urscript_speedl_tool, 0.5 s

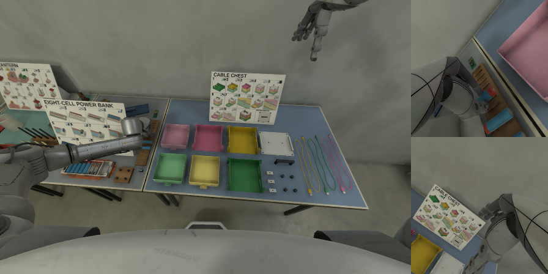R 301 232 497, 0 100 0, 1 0 100, 104, tips 9 -10 133, 25 112 135, 7 113 135, -11 113 131. L -336 731 532, -21 98 2, -10 0 -100, 5, tips 16 -35 134, 18 -64 135, 7 -48 68, -11 -46 61. Base. Camera 788, 0 82 57, 100 0 0

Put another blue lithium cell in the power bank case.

speedl(in_tool([0.000, 0.000, 0.000, 0.00, 0.00, 0.00]), a=5) # right
rq_move(0) # right
set_thumb([0.000, 0.000, 0.000]) # right
set_index([0.000, 0.000, 0.000]) # right
set_middle([0.000, 0.000, 0.000]) # right
set_ring([0.000, 0.000, 0.000]) # right
speedl(in_tool([-0.032, 0.000, -0.218, 0.00, 0.00, 0.00]), a=5) # left
rq_move(255) # left
set_thumb([0.000, 0.000, 0.000]) # left
set_index([0.000, 0.000, 0.000]) # left
set_middle([0.000, 0.000, 0.000]) # left
set_ring([0.000, 0.000, 0.000]) # left
set_base([0.000, 0.000, 0.000])
